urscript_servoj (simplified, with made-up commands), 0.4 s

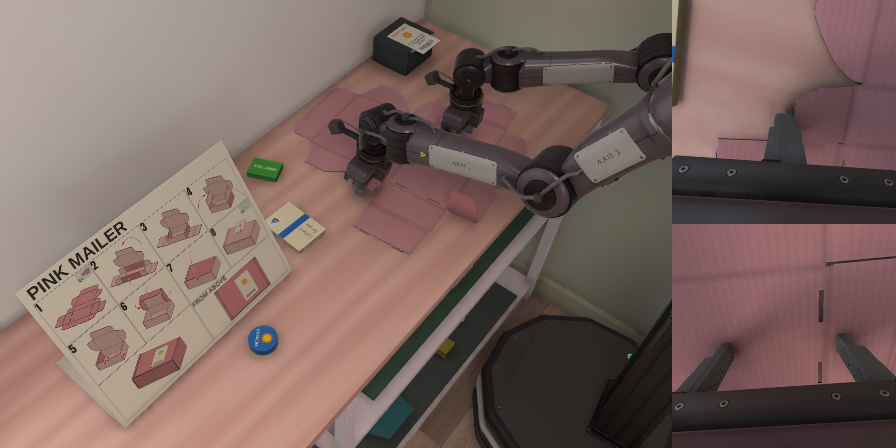R joints 16 -5 -19 64 -1 -81 21, 504 -70 15, 0 0 -100, 0 -100 0, 110. L joints 26 3 -9 53 -15 -68 22, 603 187 27, 18 0 -98, 0 -100 0, 0. Torso joints 931. Base. Camera 108 1020 1076, 36 -53 -77, -83 -56 0
right: servoj([0.2812, -0.0948, -0.3283, 1.1159, -0.0241, -1.4109, 0.3647])
right: rq_move(0)
left: servoj([0.4621, 0.0525, -0.1654, 0.9291, -0.2534, -1.1914, 0.3823])
left: rq_move(255)
set_torso([0.931])
set_base([0.000, 0.000, 0.0000])

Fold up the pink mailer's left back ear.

right: servoj([0.2871, -0.0966, -0.3303, 1.0881, -0.0192, -1.3880, 0.3698])
left: servoj([0.4448, 0.0114, -0.1952, 1.0553, -0.2424, -1.3105, 0.4203])
